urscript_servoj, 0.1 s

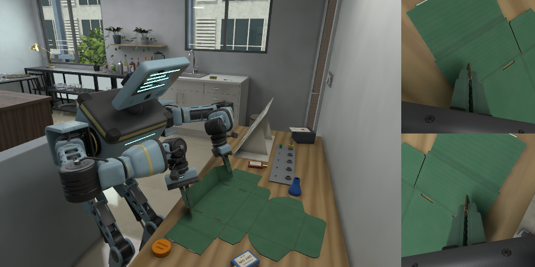R joints 130 28 -90 112 75 -91 128, 524 -90 62, 36 -4 -93, -66 -72 -22, 2. L joints 131 51 -91 124 75 -90 125, 502 227 60, 36 9 -93, 75 -62 23, 2. Torso joints 300. Base. Camera 992 -672 614, -55 76 -35, 80 59 2
servoj([2.2738, 0.4947, -1.5682, 1.9570, 1.3130, -1.5873, 2.2348]) # right
rq_move(250) # right
servoj([2.2881, 0.8964, -1.5855, 2.1729, 1.3062, -1.5793, 2.1873]) # left
rq_move(250) # left
set_torso([0.300])
set_base([0.000, 0.000, 0.0000])

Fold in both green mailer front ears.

servoj([2.2885, 0.4480, -1.5815, 1.9073, 1.3043, -1.5528, 1.8490]) # right
rq_move(254) # right
servoj([2.2941, 0.8546, -1.5883, 2.1386, 1.2870, -1.5431, 1.8130]) # left
rq_move(254) # left
set_base([0.000, 0.000, 0.0001])
